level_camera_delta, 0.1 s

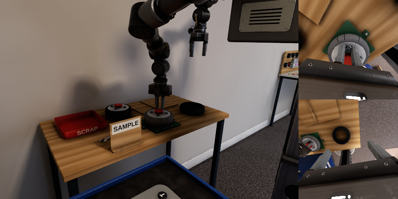R 286 85 1144, 0 100 0, 76 0 65, 110. L 58 340 931, 0 100 0, 91 0 -41, 19. Base. Camera 1255, 0 30 95, 100 -1 0

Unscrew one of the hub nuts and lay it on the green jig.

R500500500 L500500500500516500491 B500500500
